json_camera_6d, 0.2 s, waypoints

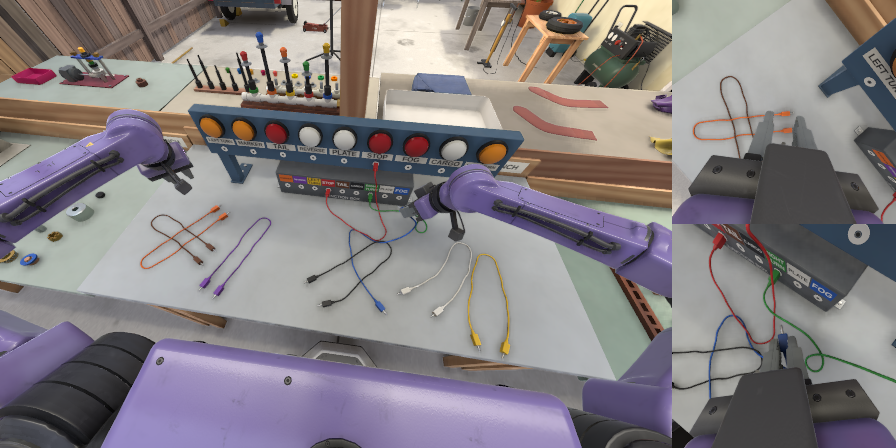R 204 -38 635, -30 15 94, 81 -49 33, 12. L -424 -132 612, -27 13 95, 84 -45 30, 30. Base. Head 7 56. Camera 626, 0 -56 -83
{"right": {"position": [0.204, -0.038, 0.635], "rotation": [-0.512, -0.859, -0.026, 0.807, -0.491, 0.330], "gripper": 0.012}, "left": {"position": [-0.424, -0.132, 0.612], "rotation": [-0.469, -0.883, -0.009, 0.842, -0.450, 0.299], "gripper": 0.030}, "base": [0.000, 0.000, 0.000], "head": [0.123, 0.979]}

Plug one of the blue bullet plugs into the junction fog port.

{"right": {"position": [0.206, -0.046, 0.657], "rotation": [-0.334, -0.942, 0.030, 0.922, -0.320, 0.216], "gripper": 0.000}, "left": {"position": [-0.424, -0.132, 0.612], "rotation": [-0.469, -0.883, -0.009, 0.842, -0.450, 0.299], "gripper": 0.030}, "base": [0.000, 0.000, 0.000], "head": [0.123, 0.978]}
